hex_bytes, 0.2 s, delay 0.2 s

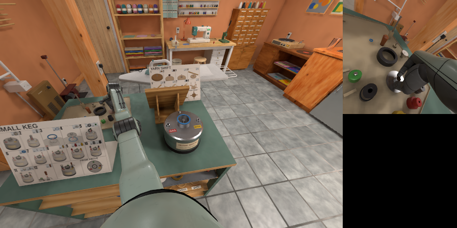R -456 605 688, -3 100 3, -75 -4 66, 5, tips 19 38 148, 21 72 150, 8 52 83, -13 49 74. Base. Head -12 44. Camera 640, 0 69 72, 100 0 0

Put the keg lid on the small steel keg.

7F07FA7398018017E4FFF8008008008008008008008007F08008007F4800800800800800
